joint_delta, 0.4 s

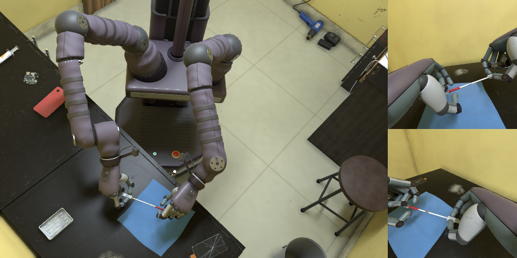R joints 34 30 33 96 133 -16 -128, 691 -184 62, 19 48 -86, 93 -36 0, 0, tips 17 29 122, 17 52 123, 7 38 65, -9 37 57, -23 35 52. L joints 129 -66 112 81 120 55 -74, 729 -83 59, 18 -58 -79, -85 31 -42, 9, tips 16 -23 121, 16 -60 123, 7 -35 80, -9 -32 70, -22 -32 63. Torso joints 436. Camera 1081 -174 1282, -47 16 -87, 4 99 16

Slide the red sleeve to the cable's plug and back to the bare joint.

R500500500500500500500499t500504498i501495497m500499500r500500500l500500500 L499499500500502499500493t501495500i501505500m500500500r500500500l500500500
